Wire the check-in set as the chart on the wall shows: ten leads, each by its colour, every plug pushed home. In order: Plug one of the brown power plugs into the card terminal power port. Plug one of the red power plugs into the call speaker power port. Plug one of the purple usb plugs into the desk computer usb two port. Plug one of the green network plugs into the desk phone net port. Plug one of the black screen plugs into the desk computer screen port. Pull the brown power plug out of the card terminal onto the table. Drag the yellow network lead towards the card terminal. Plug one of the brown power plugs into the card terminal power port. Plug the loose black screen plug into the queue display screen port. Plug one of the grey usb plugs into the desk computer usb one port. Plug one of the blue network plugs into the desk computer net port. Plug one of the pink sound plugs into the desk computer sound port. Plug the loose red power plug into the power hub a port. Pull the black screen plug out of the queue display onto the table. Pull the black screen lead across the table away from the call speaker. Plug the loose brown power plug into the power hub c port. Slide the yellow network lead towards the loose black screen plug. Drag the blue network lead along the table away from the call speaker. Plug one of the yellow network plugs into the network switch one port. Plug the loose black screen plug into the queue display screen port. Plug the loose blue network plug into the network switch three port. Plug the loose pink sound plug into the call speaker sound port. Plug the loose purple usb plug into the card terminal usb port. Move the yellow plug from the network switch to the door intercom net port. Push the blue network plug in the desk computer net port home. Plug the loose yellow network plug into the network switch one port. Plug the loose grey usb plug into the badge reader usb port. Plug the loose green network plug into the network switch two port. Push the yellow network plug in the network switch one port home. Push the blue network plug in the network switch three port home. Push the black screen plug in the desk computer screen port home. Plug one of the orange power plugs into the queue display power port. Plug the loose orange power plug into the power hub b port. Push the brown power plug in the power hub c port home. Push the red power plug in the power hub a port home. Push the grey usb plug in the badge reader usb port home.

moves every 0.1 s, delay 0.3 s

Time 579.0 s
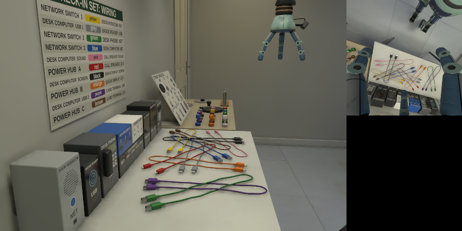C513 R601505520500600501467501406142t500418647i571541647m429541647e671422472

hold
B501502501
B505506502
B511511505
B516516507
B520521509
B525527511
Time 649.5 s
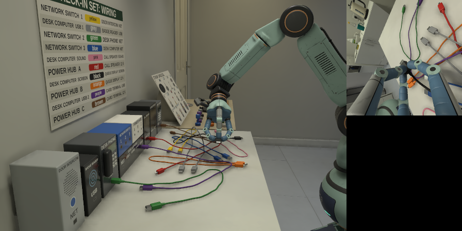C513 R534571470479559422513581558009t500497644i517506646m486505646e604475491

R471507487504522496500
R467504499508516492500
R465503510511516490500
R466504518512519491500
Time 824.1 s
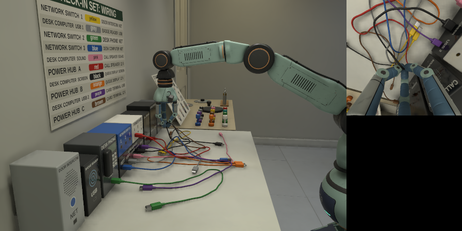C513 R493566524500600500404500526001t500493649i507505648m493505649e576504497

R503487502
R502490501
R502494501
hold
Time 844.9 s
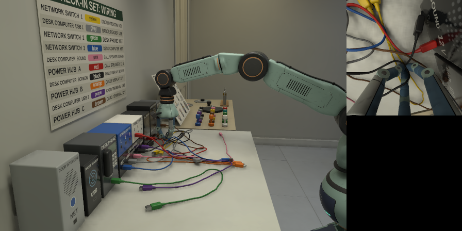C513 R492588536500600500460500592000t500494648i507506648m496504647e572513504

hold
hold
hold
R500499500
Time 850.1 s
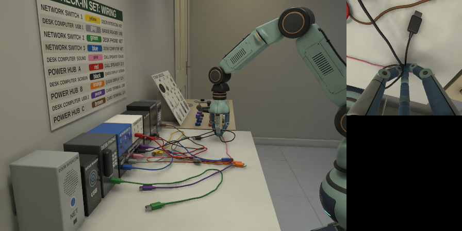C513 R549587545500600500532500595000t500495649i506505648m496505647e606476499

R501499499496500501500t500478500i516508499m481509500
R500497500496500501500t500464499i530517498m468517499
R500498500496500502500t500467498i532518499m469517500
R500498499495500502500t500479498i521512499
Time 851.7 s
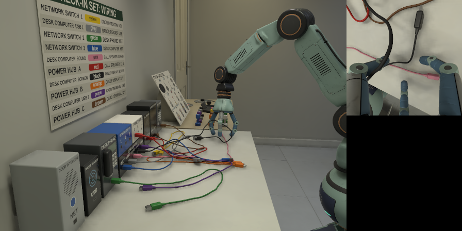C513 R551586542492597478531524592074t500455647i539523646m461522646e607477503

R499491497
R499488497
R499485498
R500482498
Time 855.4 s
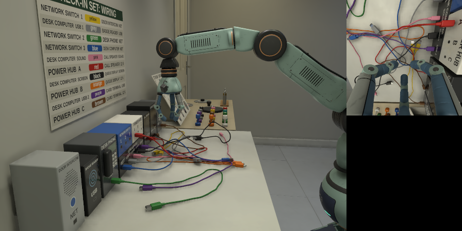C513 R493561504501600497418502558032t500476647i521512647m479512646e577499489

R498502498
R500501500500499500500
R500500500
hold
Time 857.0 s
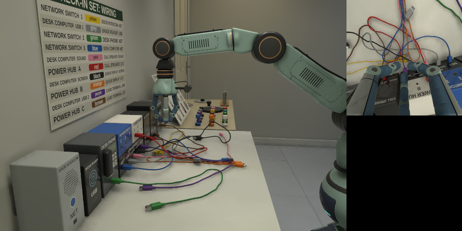C513 R492558497498600494430495428021t500481647i516509646m484509646e578497487

R493501495498447506500
R493502496498450506500
R492502498499454506500
R492503499499460505500
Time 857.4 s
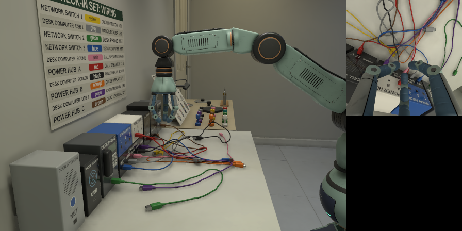C513 R490557494498599490510490401023t500481647i517510647m483510646e576499487

R494506500499468504500
R497515500499482503500
R499523500
R500526500
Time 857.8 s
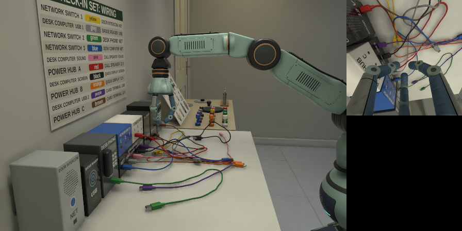C513 R486559493498599487569492428023t500481647i517510647m483510646e573505488

R500526501
R500521500
R500515500
R500508500
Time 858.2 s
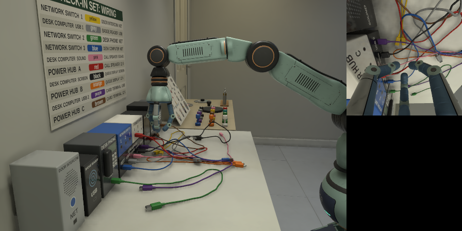C513 R486570493498599486576493435023t500481647i517510647m483510646e573504488

hold
hold
hold
R500506498
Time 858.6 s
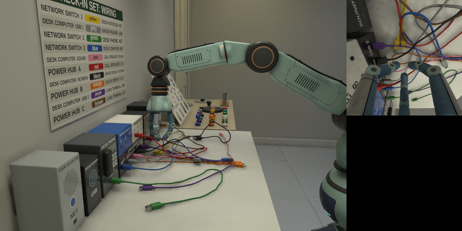C513 R486574493497599486576493435023t500481647i517510647m483510646e573505488

R501512496
R500515494
R500516493
R499517493
R499516494
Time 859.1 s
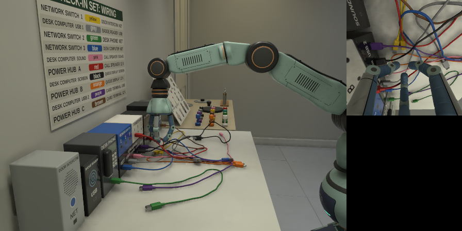C513 R486578492497599486576493435023t500481647i517510647m483510646e573505487

R499515498
R501515501
R501513504
R501510507
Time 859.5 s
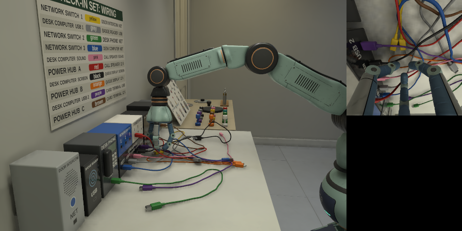C513 R486585489497599486576493435023t500481647i517510647m483510646e572506486

R501507508
R502505508t500499500
R502504507
R501503505
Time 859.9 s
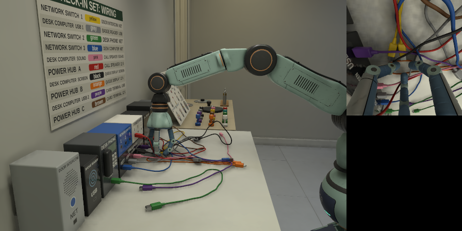C513 R486589492497599486576493435023t500481646i517510647m483510647e571507488

Rt500498501
hold
Rt500503501i496497500m504498500
R500501502
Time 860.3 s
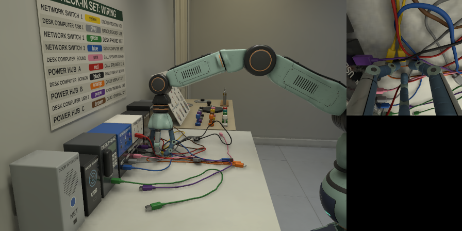C513 R486590494497599486576493435022t500482646i516510646m483510647e571507488

Rt500505500i496497500m504497500
Rt500502499i497498499m503498499
Rt500506497i493496496m507495496
Rt500509495i488492493m512493493
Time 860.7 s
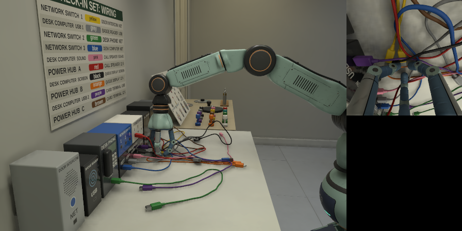C513 R486590494497599486576493435016t500485647i514508647m486509647e571508489

Rt500510495i486491492m512493493
Ri488491493m508496496
R500500501m503498498
Rm502499499
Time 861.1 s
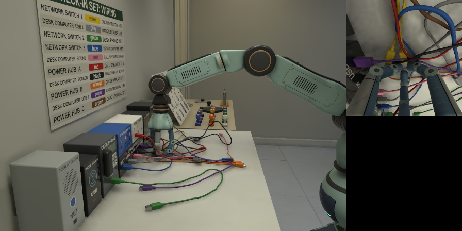C513 R486590494497599486576493435005t500488645i510508646m495503642e571508489

R500501501t500508497
hold
hold
Rt500508496i492490494m503499499
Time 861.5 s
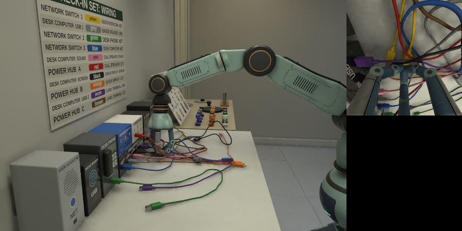C513 R486590494497599486576493435000t500490644i506509644m498501640e571508489

hold
R499500500t500507497i493491495m502499500
R499498498t500506497m501499500
R500495496t500506498i494491496
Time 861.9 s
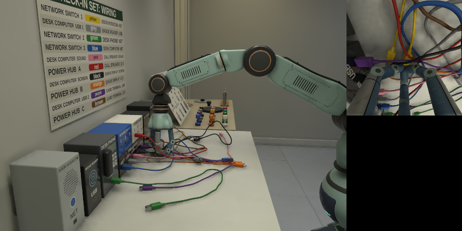C513 R486590494497599486576493435000t500490645i506509645m498501641e571508489

R500492494t500503499i497493498m497501502
R500489491t500501500i500495499m495503503
R501486489
R502485488
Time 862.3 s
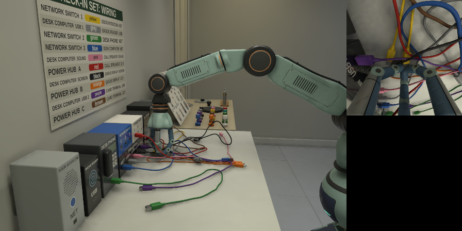C513 R486589493497599486576493435000t500490645i507509645m498501641e572507488

R502487489t500497501i503501501m494503503
R502491492m494503503
R502495495m494503503
Rm496503502
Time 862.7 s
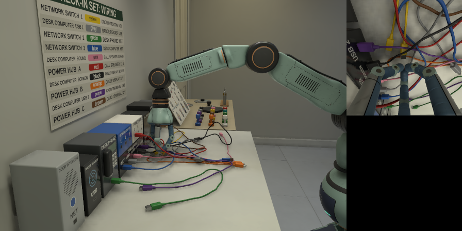C513 R487583489497599486576493435002t500490646i508504645m493504644e573504486

hold
Rm498502501
hold
Rm499501501
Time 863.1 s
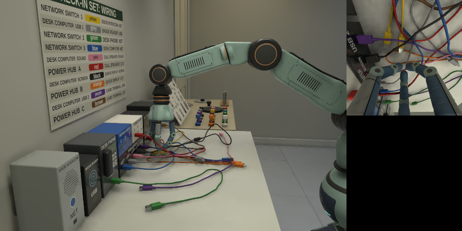C513 R487581487497599486576493435011t500487647i511506646m488507647e574503485

R500500500501500500500t500492500i507505500m492505500
R499501499503501500500m491506500
R497503499504503499500m491506500
R497506501504503499500m494504500
R498510504504502499500t500499500
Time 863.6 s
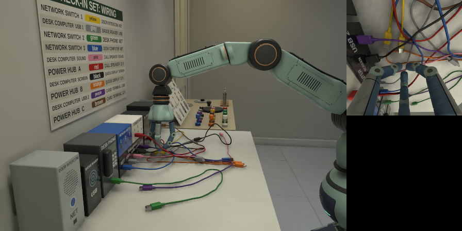C513 R487581487497599488575494434023t500481647i515509646m482510647e574503484

R499513504505502499500
R499514504505503499500m500501500
R500513504505503499500
R501511504504502499500m502500500
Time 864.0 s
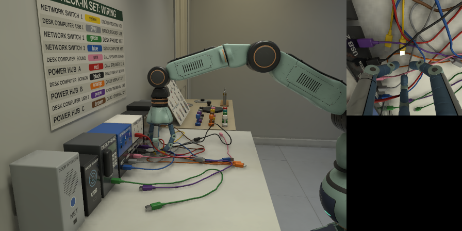C513 R486584488498600494573497431030t500479647i518511646m478513647e572505484

R501508506m502499500
R501505508m502499499
R501504509m502499500
R501504508t500505500i499497501m504497500
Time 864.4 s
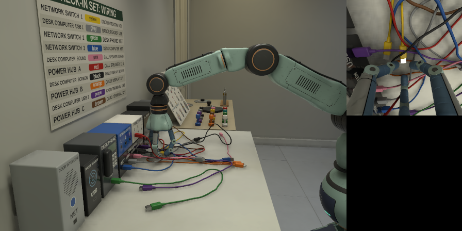C513 R486589490500600500570500429029t500479647i518511646m479513647e571507483

R501503506
R500502504t500504501i500496502m504497500
R500502503t500504500i500495501m505497500
R500503503t500505500i500495501
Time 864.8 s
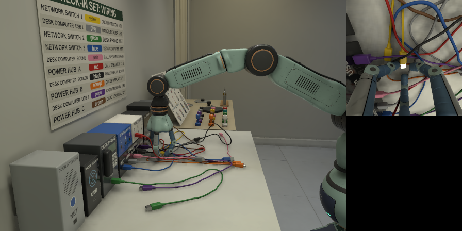C513 R487590493500600500570500429022t500482646i513512645m482511647e571507484

Rt500501500i499495501m505497500
Rt500499500i504497501m505497500
Rm505497500
Rm505497500
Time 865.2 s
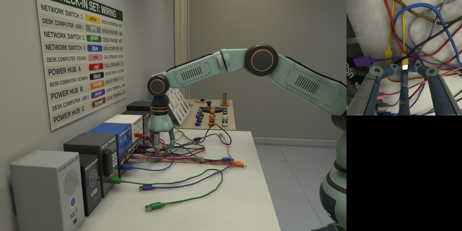C513 R487590494500600500570500429013t500487647i510511646m487508647e571507485

Rm505497500
R500502501m505497499
R499500500
R499499498t500505498i497493498m507496495
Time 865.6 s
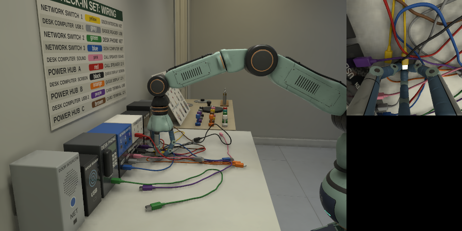C513 R487590494500600500570500429009t500486646i511511646m493504647e571507485

R500498495t500511495i490490494m513493491
R500496491t500515492i484488489m517490487
R501495488t500509496i489492494m510495494
R501494487i490492494
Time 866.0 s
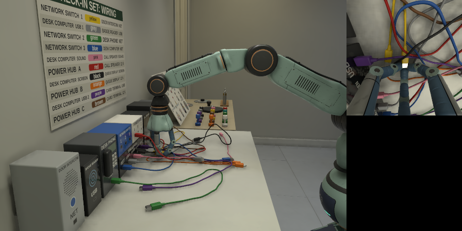C513 R487589493500600500570500429000t500489645i510508645m499500644e571507484

R502491488t500509496i489492493m509495494
R502490490t500502501i500498502m498501504
R501493494t500503501m498501504
Rt500505500i498497501
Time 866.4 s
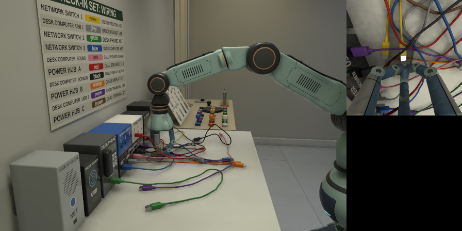C513 R487587488500600500570500429000t500490645i509507645m502499643e572505482

Rt500508499i495495499
R500499500t500499499i500499499m488506501
R500494502500497500500t500493498i504501498m480510500
R501488505500494500500m478510499
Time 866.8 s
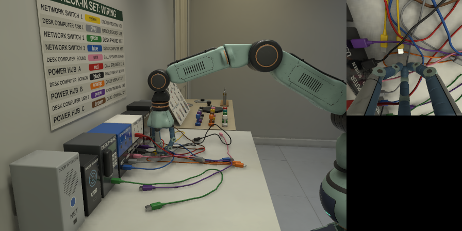C513 R487585486500600500570500429002t500489648i511508648m501501646e573504481

R501483508500492500500m483509499
R501482511500492500500m489507499
R503483516500492500500m494505500
R503485522500492500500m498503501
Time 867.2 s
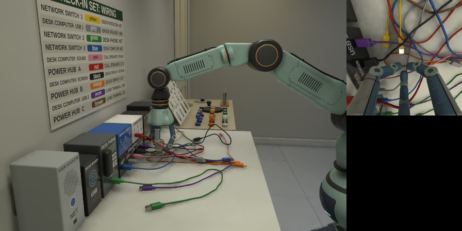C513 R488581487500600500574500433019t500483647i514508646m483508645e573503482

R503491524500492500500m506497502
R504497523500493500500m508495502
R504502520500493500500m508495501
R503506517501492500500
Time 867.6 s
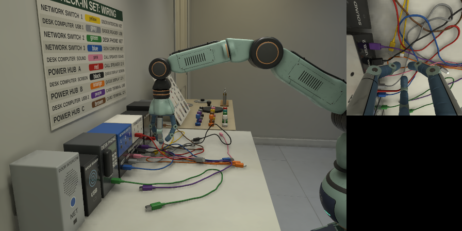C513 R489574495500600499582500443026t500482647i515509646m476514645e575502486

R502509512501492500500
R502508509500493500500
R502505505500496500500
hold
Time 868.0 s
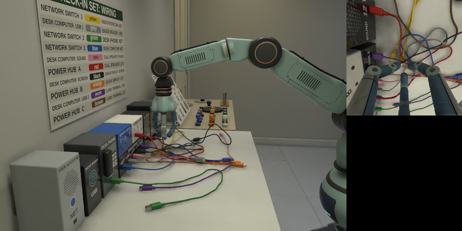C513 R490576503500600500588500452020t500482647i515509646m484509647e575501489

hold
hold
R502502504
R505504508
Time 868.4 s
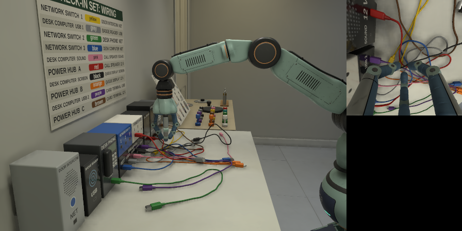C513 R491577505500600500590500457019t500482647i515509646m485509647e575501489

R507508512
R507511513
R505515511
R502516507
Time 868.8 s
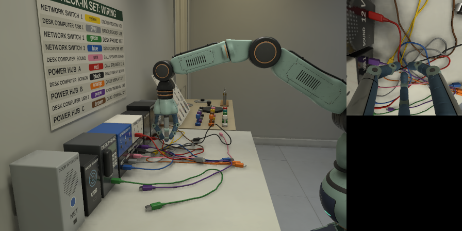C513 R492579508500600500590500457019t500482647i515509646m485509647e576500490

R499515504
R498513503
R498511502
R498508501
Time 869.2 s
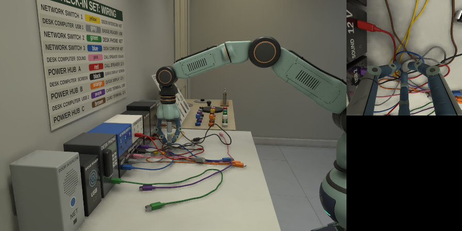C513 R494585512500600500590500457019t500482647i515509646m485509647e576502492

R498505500
R498503500
R499502500
hold
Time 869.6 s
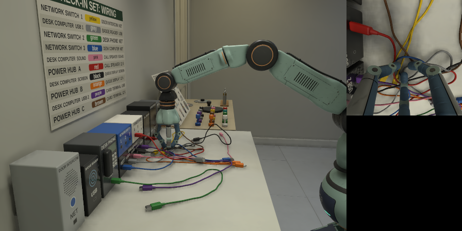C513 R493589512500600500590500457019t500482647i515509646m485509647e574504492

hold
Rt500505500i496498500m505497500
hold
Rt500505500i496498500m505497500
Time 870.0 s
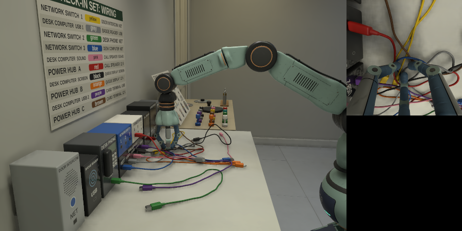C513 R493590512500600500590500457019t500482647i515509646m485508647e574504492

Rt500505500i496497500m506497499
Rt500505500i496497500m506497499
Rt500505500i496497500m506497499
Rt500506500i495497500
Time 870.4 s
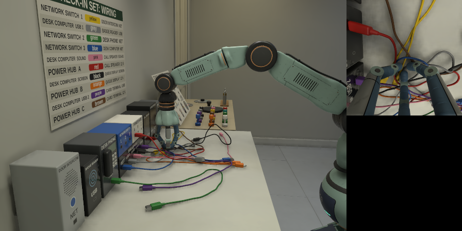C513 R493590512500600500590500457010t500488647i511507647m489506647e574504492

R499501501t500506499i495497500
Rt500508499i494497499m502499499
Rt500505498i496498498m504497498
Rt500508496i491494495m509493495
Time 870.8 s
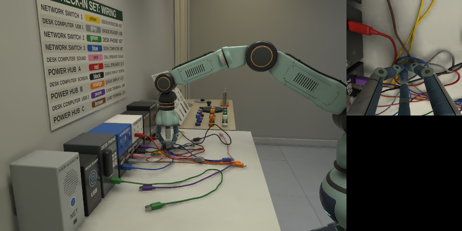C513 R493590512500600500590500457003t500492648i508505648m492505648e574504493

Rt500511494i487491492m514490492
Rt500513493i484490490m517489490
hold
R499501500
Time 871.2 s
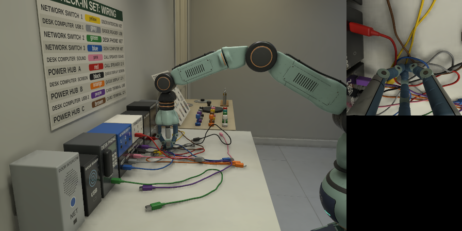C513 R493590513500600500590500457000t500495648i506505648m492506648e574504493

R498501500
hold
hold
R499501500
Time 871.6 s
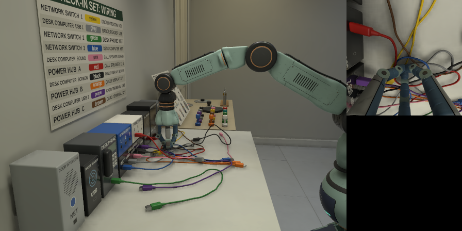C513 R492590513500600500590500457000t500495647i505505648m495505648e574505493

R499499500
R499497500
R500493501
R501490503
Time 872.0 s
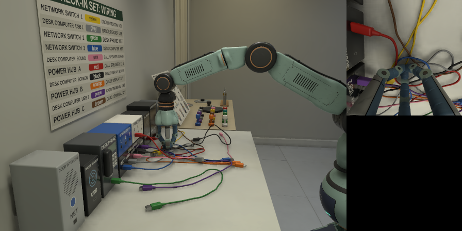C513 R492590513500600500590500457000t500495647i505505648m494505648e574505493

R501488504
R500487504
R500488504
R501492503t500505497i493495496m507495496
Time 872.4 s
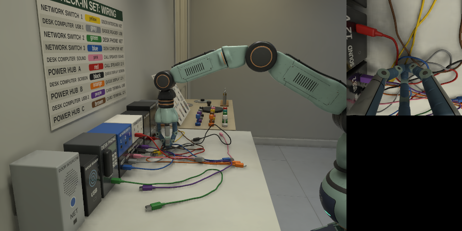C513 R492586513500600500590500457000t500495648i505505648m494504648e575504493

R500496501
hold
R500500500
Rt500504498i495496497m505497497
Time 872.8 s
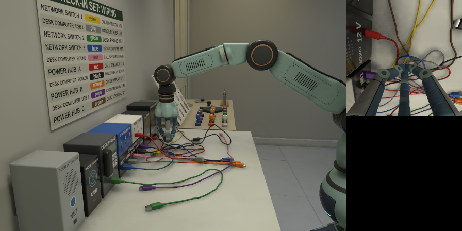C513 R492582515500600500590500457000t500494648i506505648m493504648e575503493

hold
Ri496497497
Ri495497497
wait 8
Rt500504497
hold
Rm506497496
Rt500505497i494496496
R500496501502500501500t500504498i495497497m505497497
R500491502506500503500t500500499i499500498m501499498
R500489505511500505500t500495499i503502499m498502499
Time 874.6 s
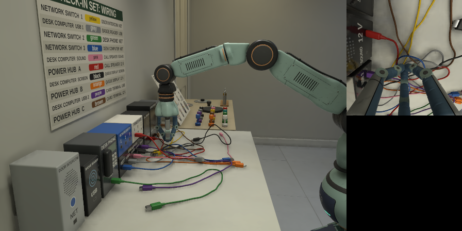C513 R492582515500600500590500457000t500493647i506504648m493504648e575503493

R501491508515500508500t500495499i504502499m497502499
R501492511519499512500t500496500i503502500
R501494515521497515500
R500496519520493517500i501500500
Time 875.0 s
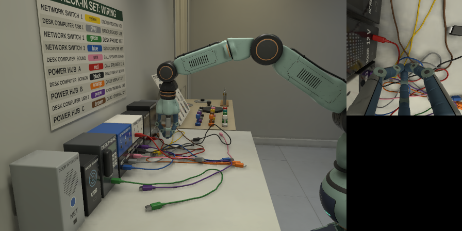C513 R492578518492599515590514458005t500490646i508506646m492505646e580496490

R500497522517490519500t500501500
R500499524513488520500
R499501525508486519500i499499500m500499500
R498504524502486517500
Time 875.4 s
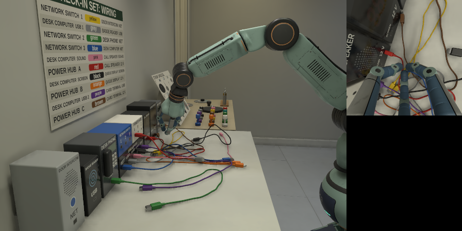C513 R491575526466585540585546474008t500488646i510506646m490506646e590485486

R498505523498486514500
R497503521497487512500
R498503516496489508500
R498504513495491505500
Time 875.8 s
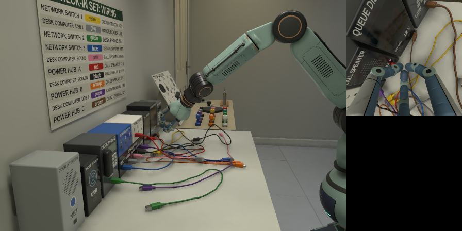C513 R490576536439571534574567494007t500489646i509506646m490505646e595481491

R496505515494490504500
R495506518493487503500
R494507517492487503500
R494507514492487502500
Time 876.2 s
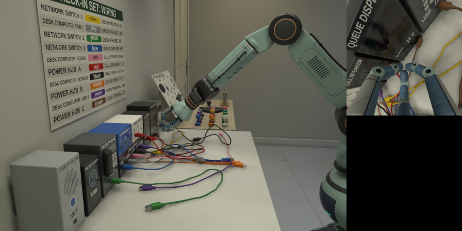C513 R488578542428567519568574500006t500489646i509505646m490505646e595484498

R494509511494490500500
R493510509496493499500
R494507505498496500500
hold
